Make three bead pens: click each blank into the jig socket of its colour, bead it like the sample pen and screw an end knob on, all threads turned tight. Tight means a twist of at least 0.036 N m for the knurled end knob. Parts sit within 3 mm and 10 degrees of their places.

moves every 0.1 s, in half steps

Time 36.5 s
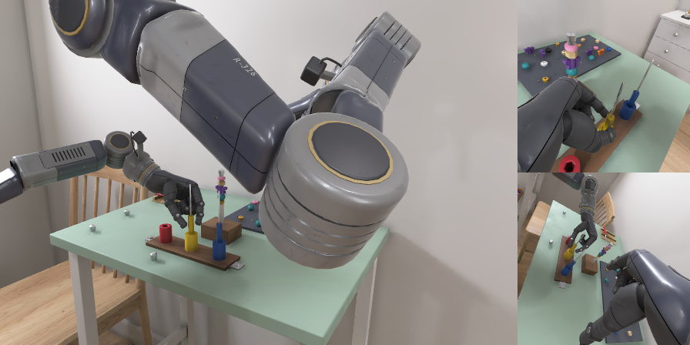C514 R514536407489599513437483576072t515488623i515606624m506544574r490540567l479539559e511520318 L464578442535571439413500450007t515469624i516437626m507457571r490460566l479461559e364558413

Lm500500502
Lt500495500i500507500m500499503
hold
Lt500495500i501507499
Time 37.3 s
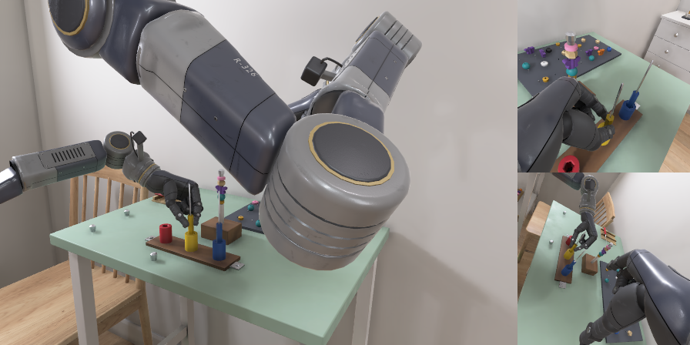C514 R514536406489599513437483576072t515488623i515606624m506544574r490540567l479539559e511520318 L464578442535571439413500450000t515464624i516445625m507456572r490460564l479461558e364558413

L496506499t504467484m500500497r500500497l501500497
L498514499m500500497r500500497
L496520499m500500497r500500497l500500498
L496526499m500500497r500500497l500500498
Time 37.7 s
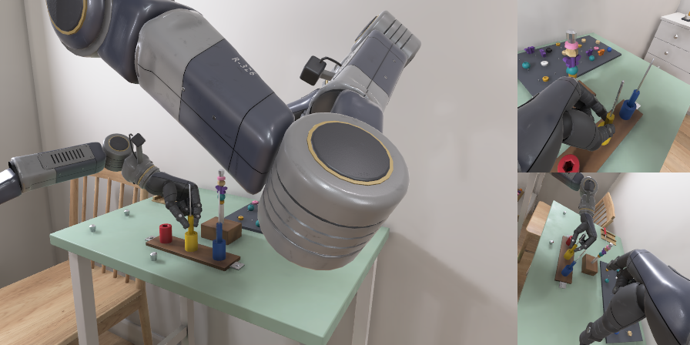C514 R513535406489599513437483576072t515488623i515606624m506544574r490540567l479539559e511520318 L464579442536570439414501450000t517464624i516445625m507456569r490460560l479461555e364558412

L498524499
Lm500500497r500499497l500499498
hold
Lm500500497l500499498
L497518497
L497510497m500499498r499499499l500499499
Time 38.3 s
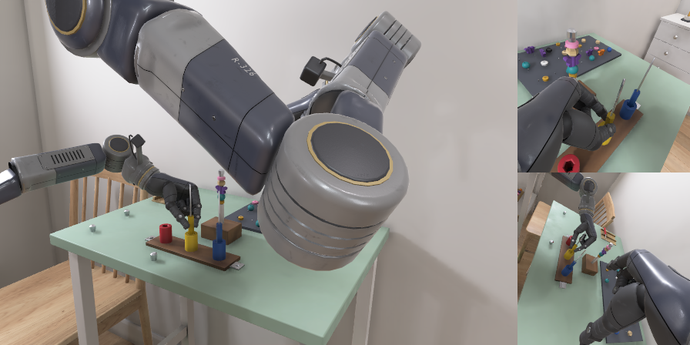C514 R514536406489599513437483576072t515488623i515606624m506544574r490540567l479539559e511520318 L464579442537570439414501450000t518464624i516445625m507456564r490459557l478459552e364558412

L497502497
L497494497
L497490497r500498499
L498490499
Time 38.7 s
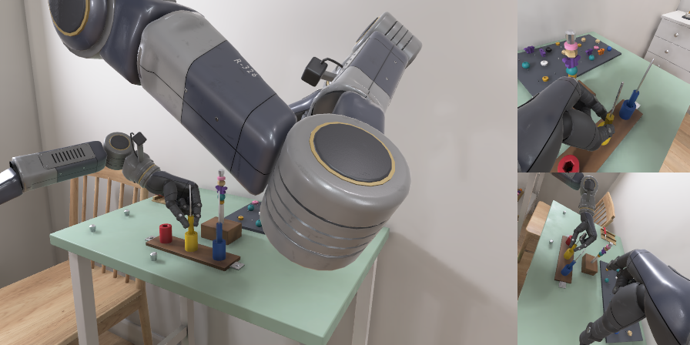C514 R514536407489599513437483576072t515488623i515606624m506544574r490540567l479539559e511520318 L464578442535571439413500450000t515464624i516444625m507455563r490458556l478458551e364558412

hold
L496492499
Lt506468484
Lt504477490i505524488
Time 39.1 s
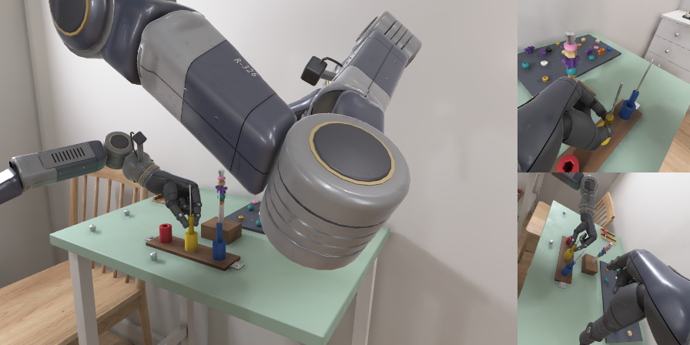C514 R514535406489599513437483576072t515488623i515606624m506544574r490540567l479539559e511520318 L464578442535571439413500450000t515463624i516444625m507455563r490457556l478458551e364558412

Lt501493498i501508498
Lt500501500i500499500
Lt500502500i500498500
Lt501503500i500498499
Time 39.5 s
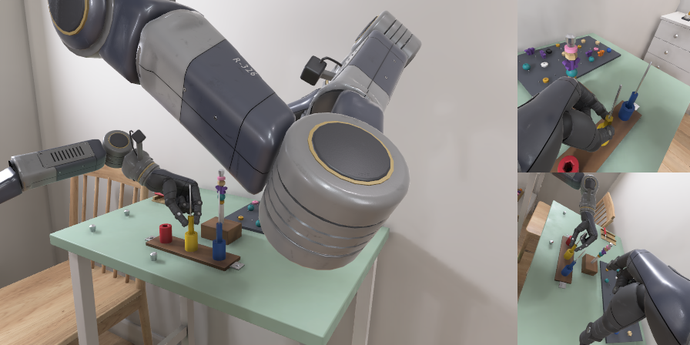C514 R514535406489599513437483576072t515488623i515606624m506544574r490540567l479539559e511520318 L463577442536571439413500450003t514466624i516441626m507455563r490457556l478458551e364558412

Lt501504500i500496499m500500501
Lt500508500i499490499m500499503r500501502l500501504
Lt500506500i499492500m500501507r500502506l500501503
Lm500501504r500501504l501502506
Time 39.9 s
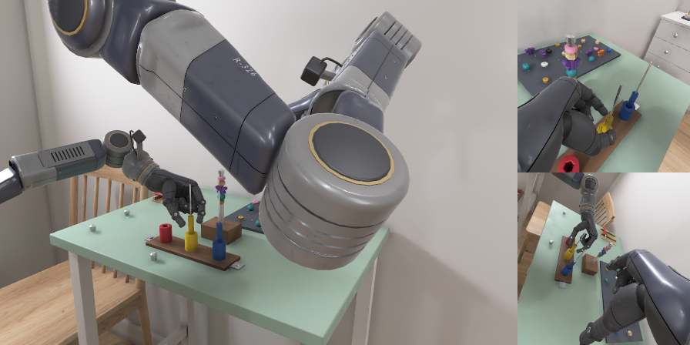C514 R514536406489599513437483576072t515488623i515606624m506544574r490540567l479539559e511520318 L463577442535571439413500450014t515473624i515432625m507455568r490459560l478460554e364558412

Lm500503505r500503504l501501504
L495496503i500501500m499501504r500502504l500500503
L487480520m499501504l500500502
L477466539503500503500
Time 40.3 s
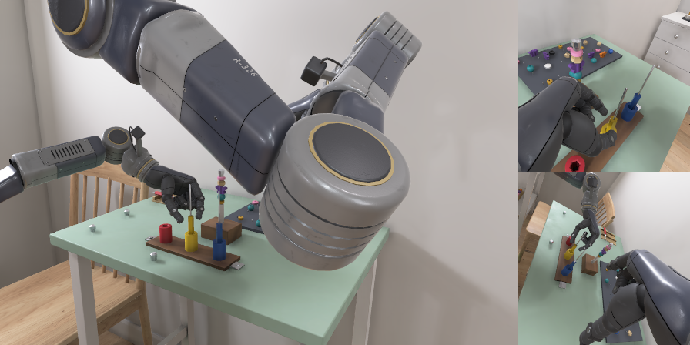C514 R514536406489599513437483576072t515488623i515606624m506544574r490540567l479539559e511520318 L462574445535571439413500450014t515474624i515432625m506458573r490461564l478460559e364558414

L470472558514496513500m500499502r500499501e486492557
L467484571525490524500r500499501l501500501
L467496579534488534500r500499501
L470504581537486538500
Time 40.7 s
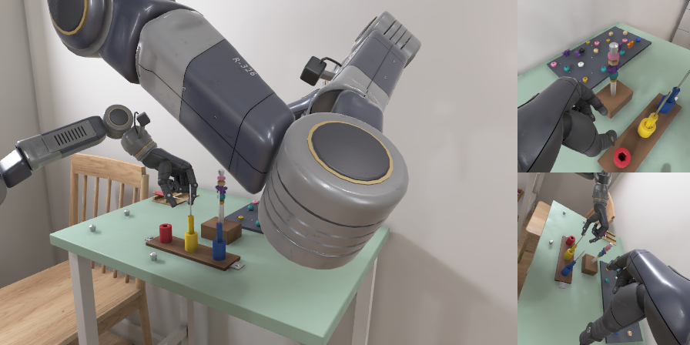C514 R514535406489599513437483576072t515488623i515606624m506544574r490540567l479539559e511520318 L455573461522588457418494443014t515474624i515433625m506457574r490460565l479461560e361555427

L470510582539486539500r500500501
L470510582539486539500
L468510583539484539500
L468512583539484539500
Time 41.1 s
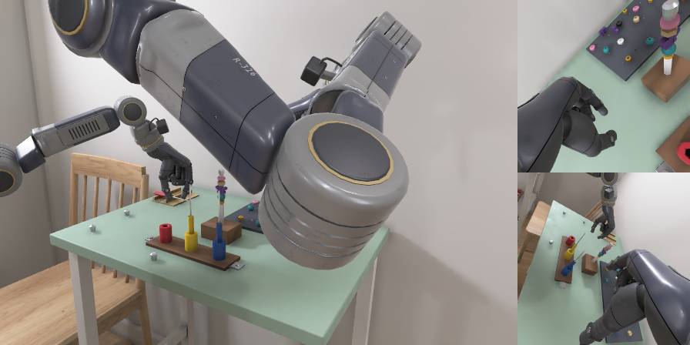C514 R514536406489599513437483576072t515488623i515606624m506544574r490540567l479539559e511520318 L448576481498599486428489432014t515474624i515433625m506457574r490460566l479461560e362551441

L470512582541486539500
L473512584542486541500e518472553
L472514582540486541500e522470550
L471516584539486539500e526472543
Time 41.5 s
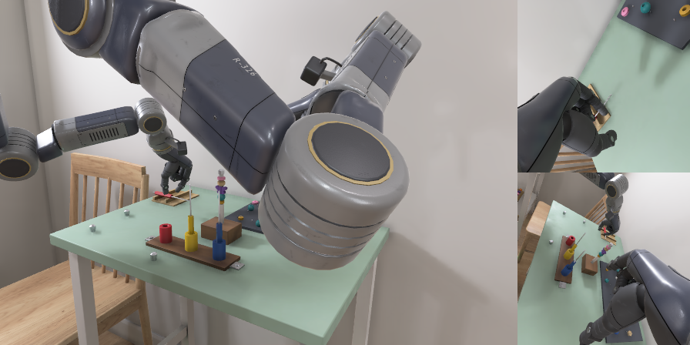C514 R514535406489599513437483576072t515488623i515606624m506544574r490540567l479539559e511520317 L441579501468594514439491421014t515474624i515433625m506457574r490460566l479461560e366545452

L470518582539486539500e530474535
L472518580539486539500e534474532
L474516573536488534500
L479512560528490528500
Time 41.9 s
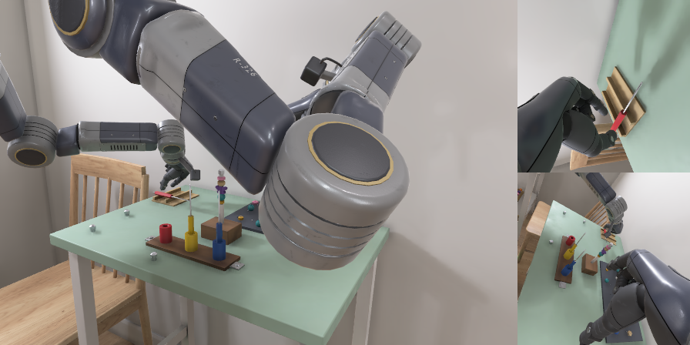C514 R514536406489599513437483576072t515488623i515606624m506544574r490540567l479539559e511520317 L434581519442575533449498414014t515474624i515433625m506457574r490460566l479461560e373539459

L486508533517496516500
L494502508505500505500
hold
hold
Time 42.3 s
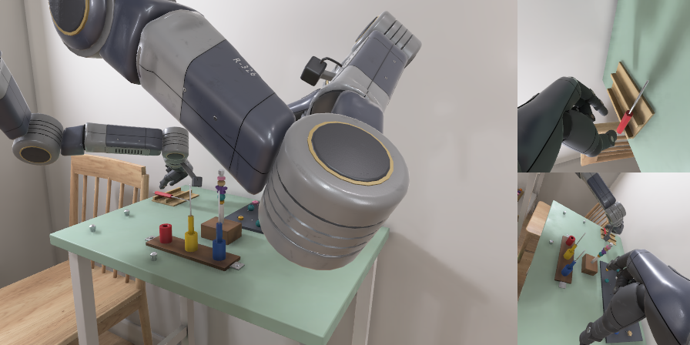C514 R514535406489599513437483576072t515488623i515606624m506544574r490540567l479539559e511520317 L433582521439570535450500413014t515474624i515433625m506457574r490460566l479461560e376538460

hold
hold
L498502499
L498502499
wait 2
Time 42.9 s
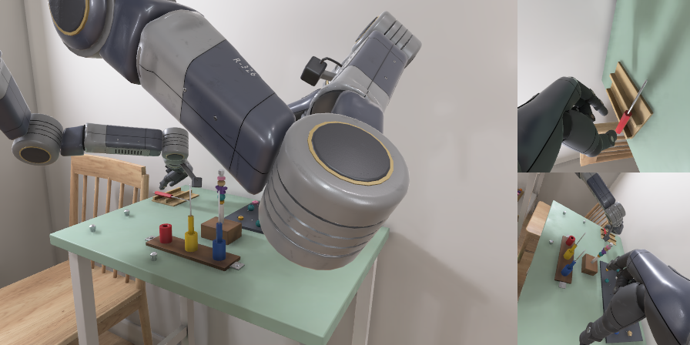C514 R514536406489599513437483576072t515488623i515606624m506544574r490540567l479539559e511520317 L433582521439571535450500413014t515474624i515433625m506457574r490460566l479461560e376538460

L498516499t500501500
L498532499t501494499i501507498m500500499r500500499l500500499
L498534499t500498500i500502500m500500501r500499500l500501500
L498528501t501492499i501507499m500500499r500500499l500500499
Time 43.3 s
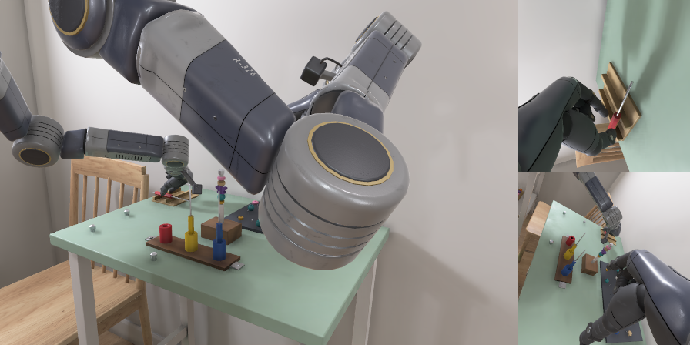C514 R514536406489599513437483576072t515488623i515606624m506544574r490540567l479539559e511520317 L433588521439571535450500413009t515471623i516437624m506457574r490460565l479461559e376539459

L498516499t501484495i502516495m500500497r500500497l500500497
Lt500499500i500502500m500499500r500500501l501500500
Lt499507502i498493502m500500502l500500501
Lt500508502i499491502m500500502r500500502
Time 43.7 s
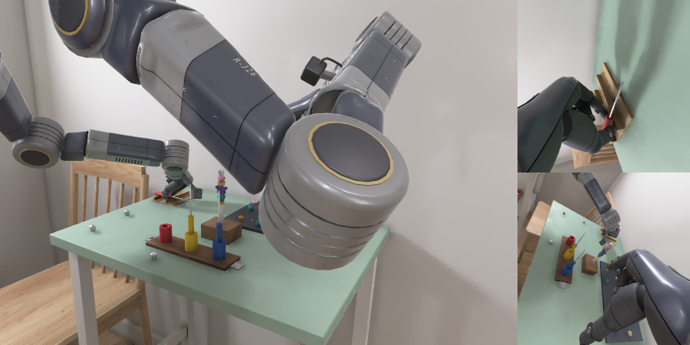C514 R514536406489599513437483576072t515488623i515606624m506544574r490540567l479539559e511520317 L433590521439571535450500413006t515468623i516439625m506456574r490460566l479461559e377540458

Li499495501l500500501
Lt500501500i500499500
L498498501
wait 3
Lt500495500i500505500
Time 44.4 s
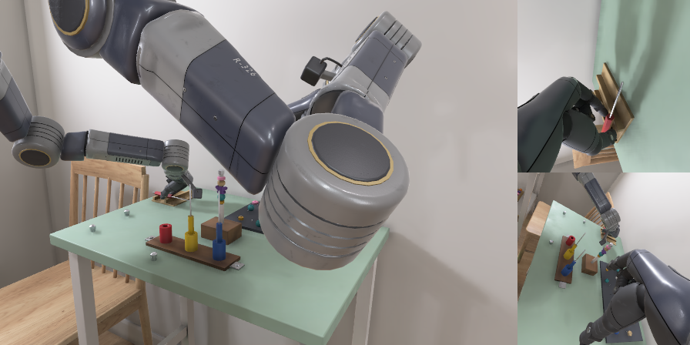C514 R514536406489599513437483576072t515488623i515606624m506544574r490540567l479539559e511520317 L433590521439571535450500413012t515472624i515435625m506456574r490460566l479461560e377540458

hold
Li500505500
Lt500496500i501505500
Li501505500
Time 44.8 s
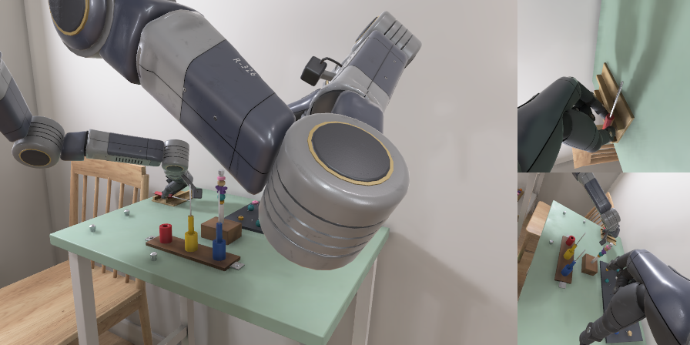C514 R514536406489599513437483576072t515488623i515606624m506544574r490540567l479539559e511520317 L433590521439571535450500413004t515467624i516440626m506456574r490460566l479461560e377540458

Lt500496500i501506500
Lt500497499i500505498
Lt501492497i501509496m500500497r500500497l500500498
Lt501487496i502512495l501500497
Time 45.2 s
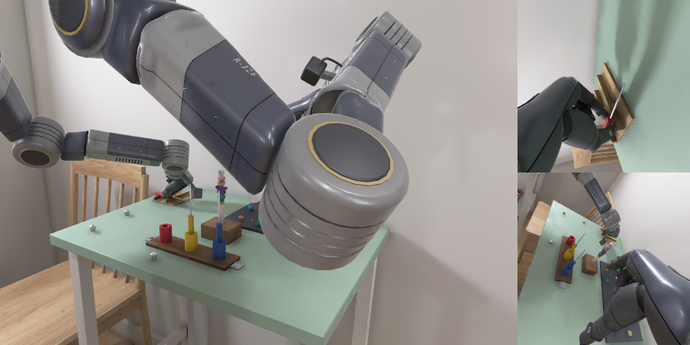C514 R514536406489599513437483576072t515488623i515606624m506544574r490540567l479539559e511520317 L433590521439571535450500413002t515467624i516443625m506456573r490460565l479461559e377539458

Lm500500497r500500497
L498488499m500500497r500500497l501499497
L497468497t501487496m500500497r500500497
L501456487495504495500i502511496m500500497r500500497l500500498
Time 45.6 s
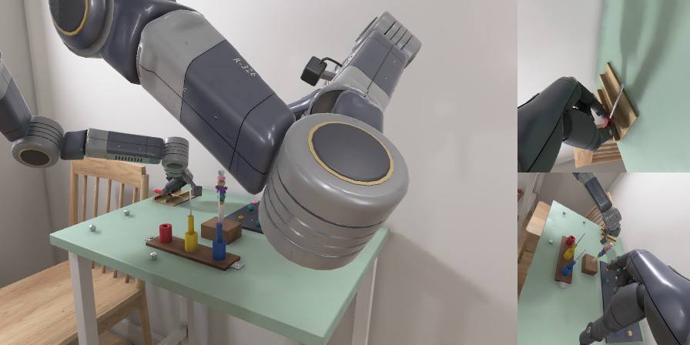C514 R514536406489599513437483576072t515488623i515606624m506544574r490540567l479539559e511520317 L433587521439571536450500414001t515465624i516444625m506456569r490460561l479460555e376539459

L502456468480510489500m500500497r500500497l500500498
L503460449468518482500e462506496
L506466436461522477500m500500497r500499498l500499498e459508492
L510470429456526476500
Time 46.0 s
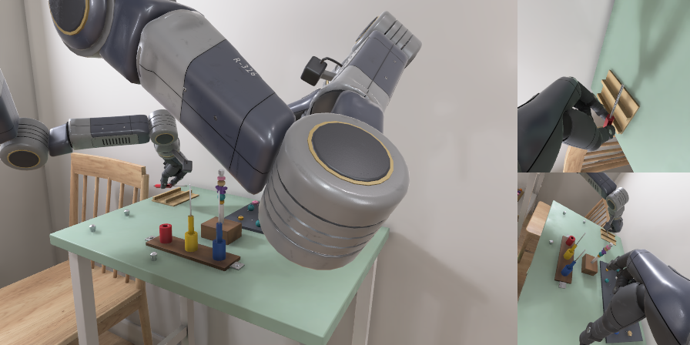C514 R514535406489599513437483576072t515488623i515606624m506544574r490540567l479539559e511520317 L435579511452584526439490421001t515465624i516444625m506456566r491460558l479460553e368541457

L511472427454526475500m500500497r499499498l500499498
L509472427453526473500
L509474427453526473500
L510474429454526475500m500499499r500498499l500499499
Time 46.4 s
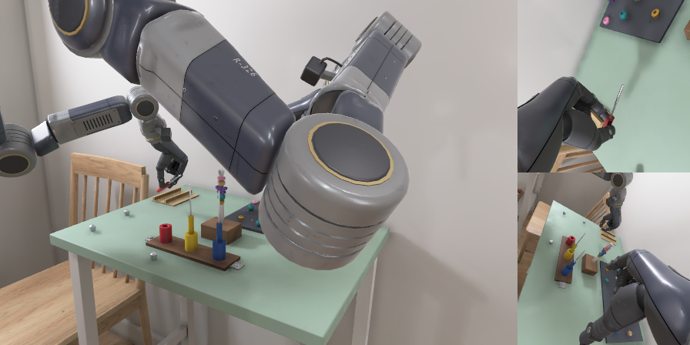C514 R514536406489599513437483576072t515488623i515606624m506544574r490540567l479539559e511520317 L439573494473596503422480441001t515465624i516444625m507456563r490459557l478459551e363544453

L512476428454526475500
L512478428453526473500
L511480431452526474500
L511484431452526476500
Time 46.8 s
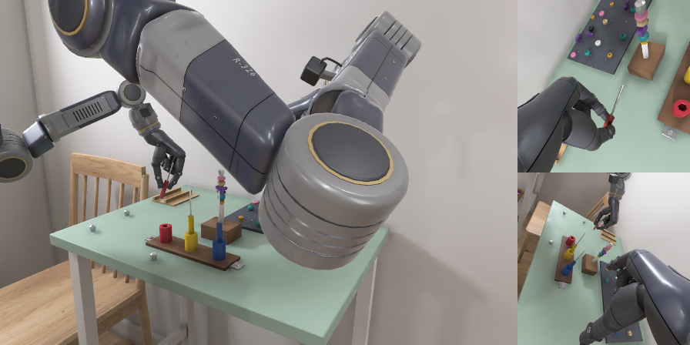C514 R514536406489599513437483576072t515488623i515606624m506544574r490540567l479539559e511520317 L442569480487597478410479462001t515465624i516444625m507455563r490457556l478458550e362546450

L513488432454524475500
L514490428453524473500
L515492424453526473500e503512481
L513496426458524476500
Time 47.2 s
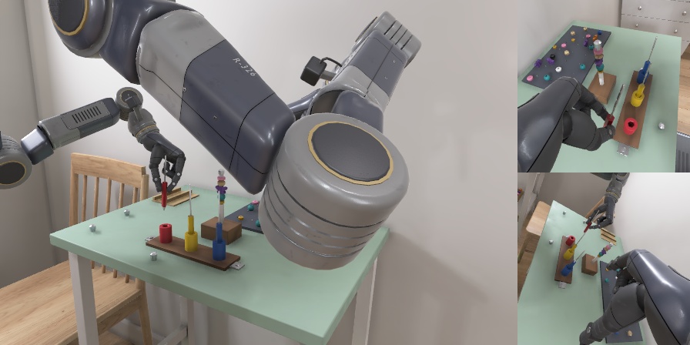C514 R514536406489599513437483576072t515488623i515606624m506544574r490540567l479539559e511520317 L446565461498583444401490489001t515465624i516444625m507455563r490457556l478458550e363548446

L510500437464520481500
L507500457474514486500
L503500481488506493500
hold
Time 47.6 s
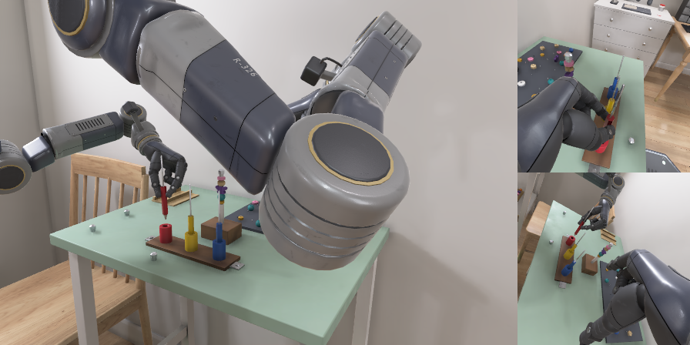C514 R514536406489599513437483576072t515488623i515606624m506544574r490540567l479539559e511520318 L448565451500571430400500500001t515465624i516444625m507455563r490457556l478458550e364550443

hold
hold
L499506498501514502500
L501512498501528504500
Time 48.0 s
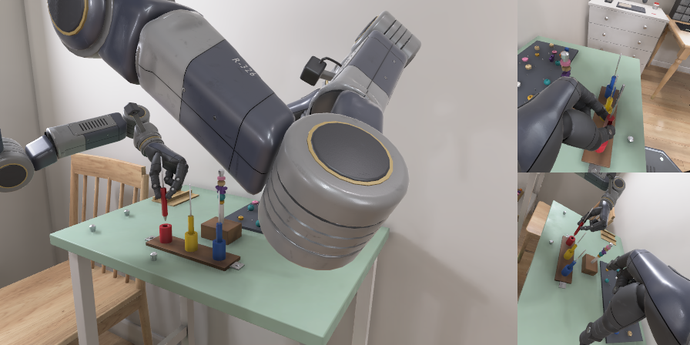C514 R514535406489599513437483576072t515488623i515606624m506544574r490540567l479539559e511520318 L448566451494571430400499507001t515465624i516444625m507455563r490457556l478458550e365549445

L502514499501528504500
L502514499501522502500
L499516498
L498516499
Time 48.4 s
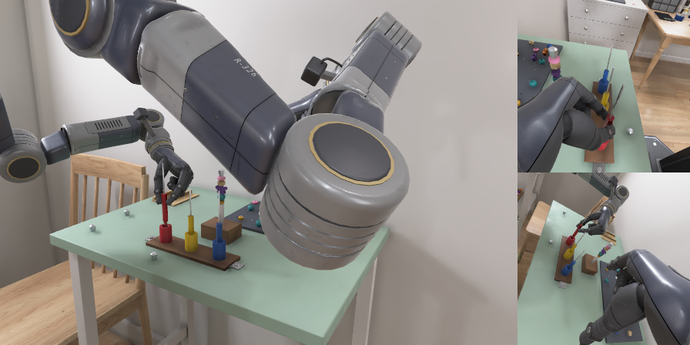C514 R514536406489599513437483576072t515488623i515606624m506544574r490540567l479539559e511520317 L448570451484571431402497520001t515465624i516444625m507455563r490457556l478458550e369546451

L496518499500500500500
L498518499
L498520501
L498520501t502487495
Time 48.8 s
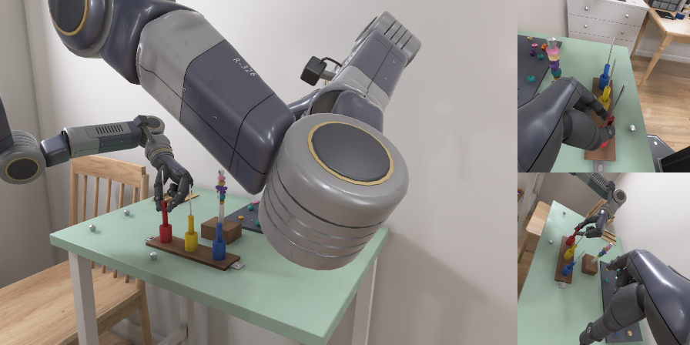C514 R514536406489599513437483576072t515488623i515606624m506544574r490540567l479539559e511520317 L448574451484571431402497520001t515465624i516444625m507455563r490457556l478458550e369546450

L498522499
L498524499
L498516499
hold
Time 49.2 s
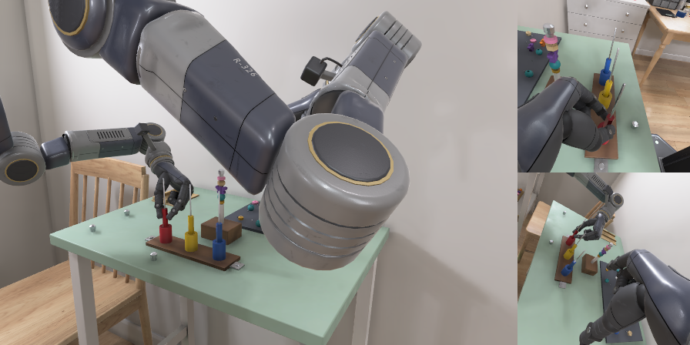C514 R514536406489599513437483576072t515488623i515606624m506544574r490540567l479539559e511520317 L448578451484571431402497520001t516465624i516443625m507455563r490457556l478458550e369547449

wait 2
Lt501494498i501505498
Lt500499500i500501500
Lt500501500i500499500
Lt500503500i500498500
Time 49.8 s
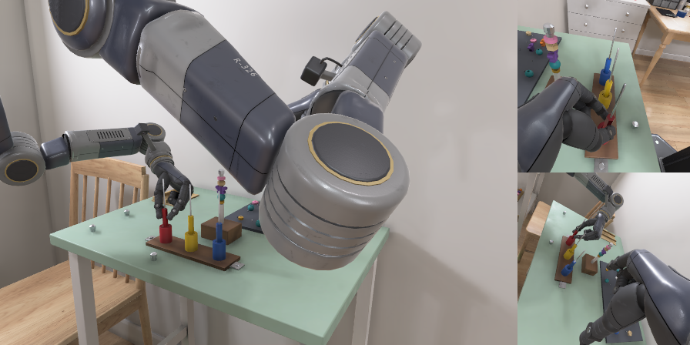C514 R514536406489599513437483576072t515488623i515606624m506544574r490540567l479539559e511520317 L448578451484571431402497520003t516467624i516442625m507455563r490457556l478458550e369547449

Li500498500
hold
Lt500499500i499497500m500500502r500501502l500501501
Lt499500500m500503504r500503503l501502505
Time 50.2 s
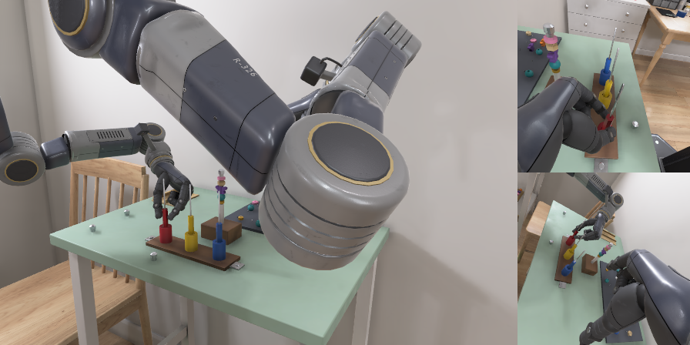C514 R514536406489599513437483576072t515488623i515606624m506544574r490540567l479539559e511520317 L448578451484571431402497520006t516468624i516440625m507455563r490458556l478458551e369547449

L494498500500486500500m500500505r500502506l500502504
L490498501499460498500m500502505r500501504l500500504
L487498499501442498500i500499500m500500507l500501504
L487498497501436498500r500500502l501501504
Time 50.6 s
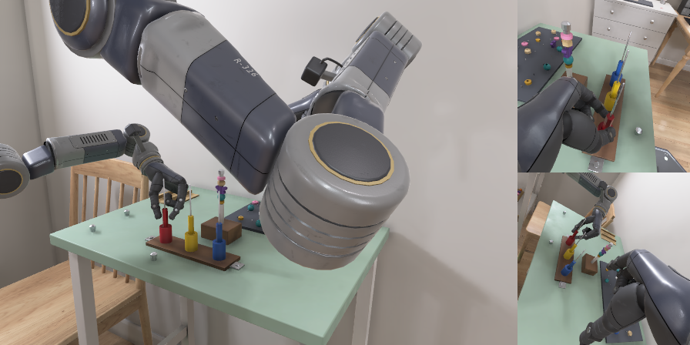C514 R514536407489599513437483576072t515488623i515606624m506544574r490540567l479539559e511520317 L448578451502571430400498495006t515468624i515438625m507457570r490460562l478460556e364553437

L489498497501436496500r500500502
L491500496499436496500m499499502r500500502
L493500498499452498500r500500502l500500501
L496500499500478500500r500500502
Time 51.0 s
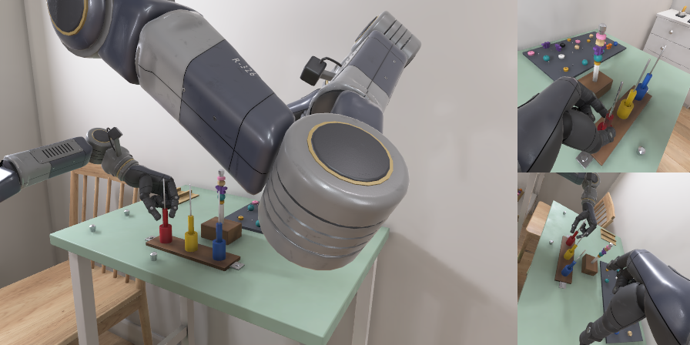C514 R514535406489599513437483576072t515488623i515606624m506544574r490540567l479539559e511520318 L447577451534571438412500452007t515468624i516437625m506456574r490460564l479461559e365558409

Lr500500502
hold
hold
Lt500496500i500505500
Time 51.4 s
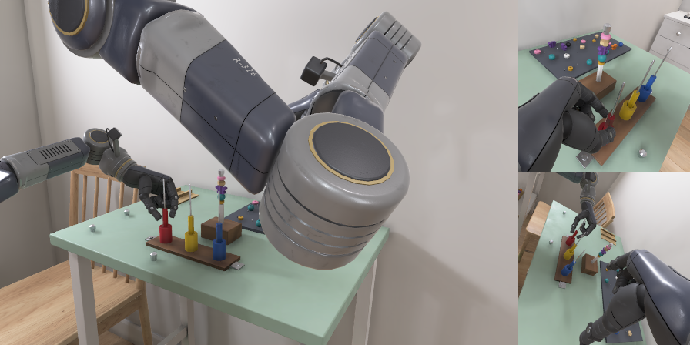C514 R514536407489599513437483576072t515488623i515606624m506544574r490540567l479539559e511520318 L447578452535571439413500450007t515468624i516437625m506456574r490460566l478461560e365558408

hold
Li500505500
L498498499t500497500i500505500
Lt501495499i501506498
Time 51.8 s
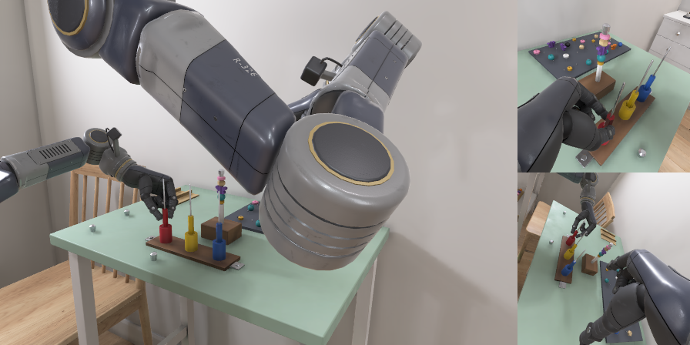C514 R514536406489599513437483576072t515488623i515606624m506544574r490540567l479539559e511520318 L447578451535571439413500450002t515465624i516442626m506456574r490460566l478461560e365558408

Lt502482493i503518492m500500497r500499498l501500498
Lt504470486i506528485r500500497
Lt504468484i506530483m500500497r500500497l501500497
L498504499t504468484i506531483m500500497r500500497
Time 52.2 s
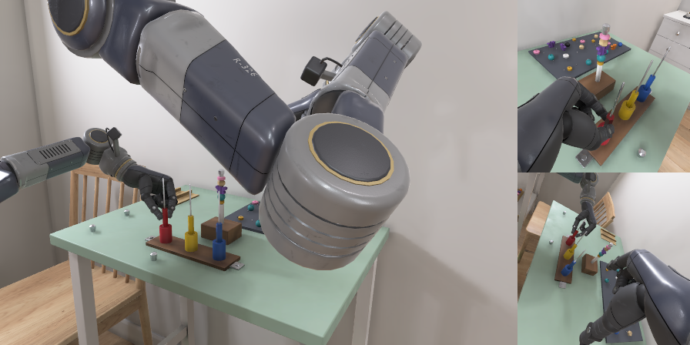C514 R514536406489599513437483576072t515488623i515606624m506544574r490540567l479539559e511520318 L447578451535571439413500450000t515463623i516444625m506456572r490460563l479461557e365558408

L498512499m500500497r500500497l501500497
L498516499m500500497r500500497
L498522499t504469485m500500497r500500497l500500498
L499524498m500500497r500500497l500500498
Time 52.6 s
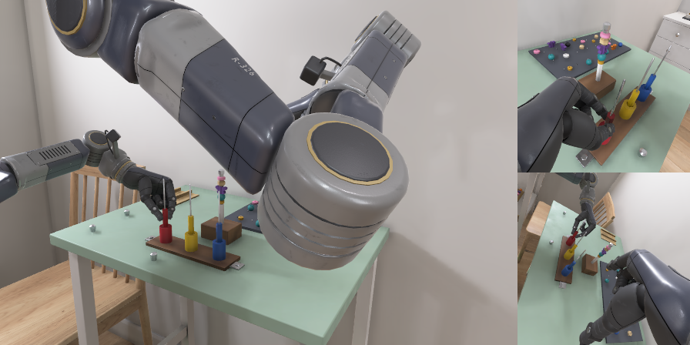C514 R513535406489599513437483576072t515488623i515606624m506544574r490540567l479539559e511520318 L447579451536570439413501450000t517463623i517444625m506456568r491460560l479461554e365558407

L499522498
Li505532482m500500497r499499498l500499498
hold
hold
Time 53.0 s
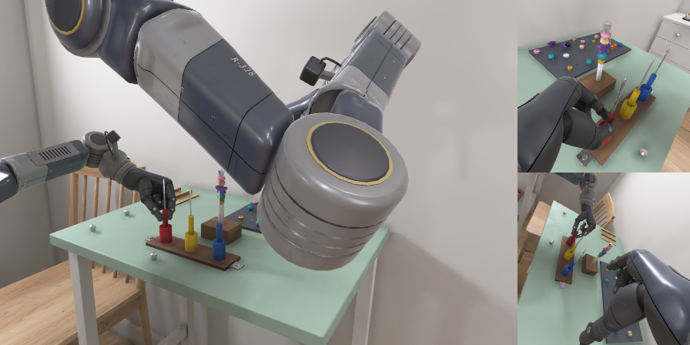C514 R513535406489599513437483576072t515488623i515606624m506544574r490540567l479539559e511520318 L447579452536570439413501450000t518463623i517444625m506456564r490459557l479460552e365558408

L499512496m500499498r500498499l500499499
L499504496
L499496496
L499490496
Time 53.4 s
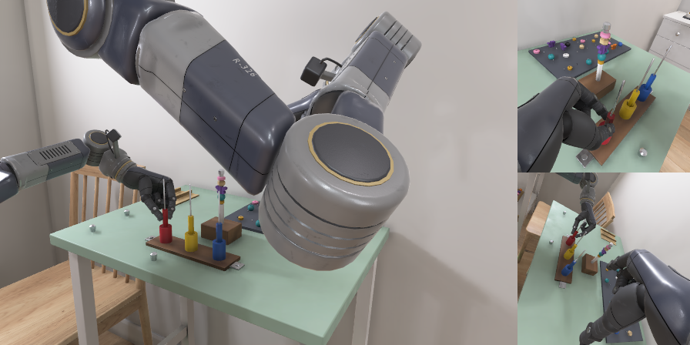C514 R514536406489599513437483576072t515488623i515606624m506544574r490540567l479539559e511520318 L447578451535571439413500450000t516463623i517444625m506455563r490458556l478459551e365558408

L499490498
hold
L498492499
hold
Lt505476489i505525488
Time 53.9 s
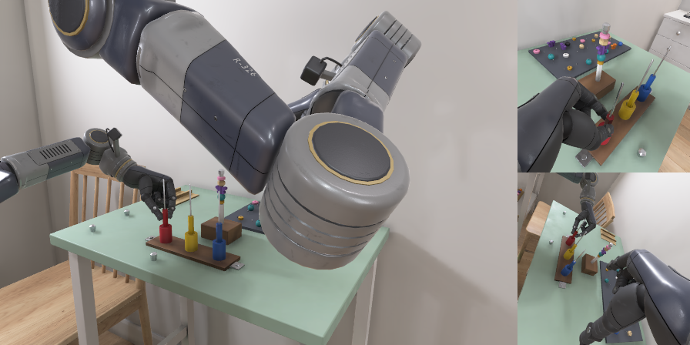C514 R514535406489599513437483576072t515488623i515606624m506544574r490540567l479539559e511520318 L447578451535571439413500450000t514463623i516444625m506455562r490458556l478459551e365558407

Lt501491497i501509497
Lt500501500i500499500
Lt500502500i500498500
Lt501503500i500497500
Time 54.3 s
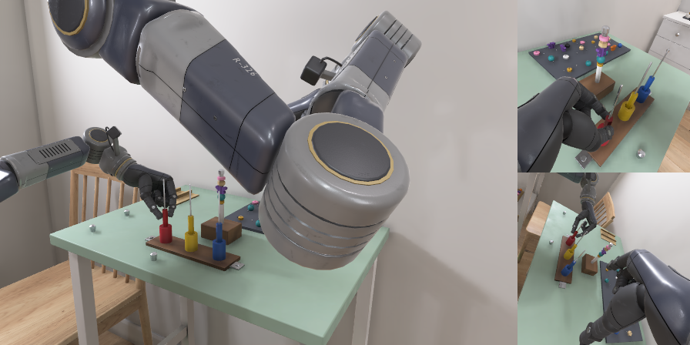C514 R514535406489599513437483576072t515488623i515606624m506544574r490540567l479539559e511520317 L447577451535571439413500450003t513466624i516441625m506455562r490458556l478459551e365558407

Lt501503500i500496500
Lt501508500i499492500m500501505r500500503l500500503
Lm500502507r500501504l500501503
Lm500503506r500502507l501502506
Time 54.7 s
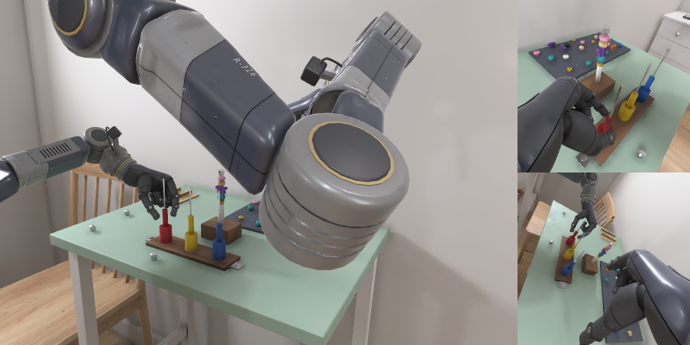C514 R514536406489599513437483576072t515488623i515606624m506544574r490540567l479539559e511520318 L447577451535571439413500450013t514473624i515433625m506456568r490459560l478460554e365558408

Lm500500505
L496498501t501500501m500500505r500501505l500501504
L488482516m500499504r500500502l500500502
L475462531502500499500r500500502
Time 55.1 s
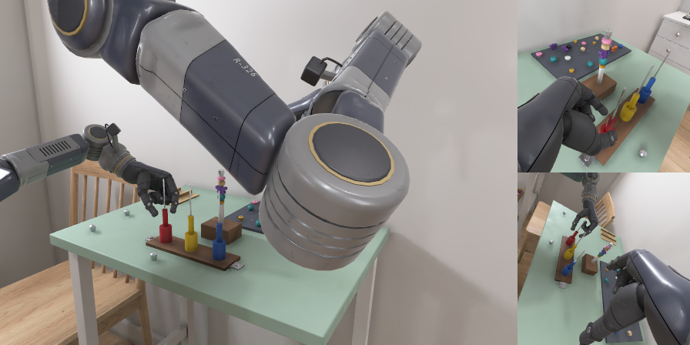C514 R514536406489599513437483576072t515488623i515606624m506544574r490540567l479539559e511520318 L446574454535571439413500450014t515474625i515432626m506457573r490460565l478461559e365558409

L461444539516504498500
L450434538531508494500l500500501
L443426536543512491500
L438422533549514489500e486498518
